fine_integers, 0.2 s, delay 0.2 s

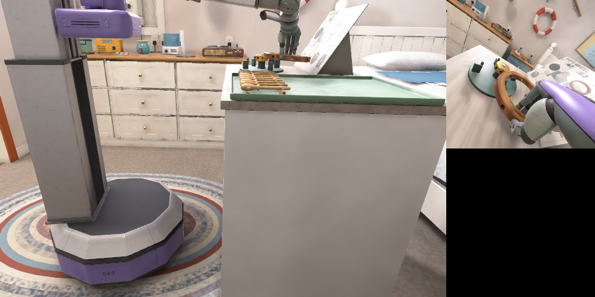R 716 -84 943, 3 17 -98, 44 88 17, 17, tips 16 30 122, 20 62 123, 4 61 123, -12 64 120, -28 58 108. Base. Camera 332 -1190 1020, 13 91 -39, 99 -13 2
71609,-8443,94286,-7107,-30363,-2756,1691,1577,2979,12157,2042,6215,12262,406,6126,12291,-1208,6449,11956,-2775,5799,10761,0,0,0

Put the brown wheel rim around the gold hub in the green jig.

70267,-6342,98525,-7251,-30448,-2833,195,1622,4929,11506,2042,5068,11963,410,5333,11996,-1184,6206,11843,-2799,5763,10756,-11,-11,-3
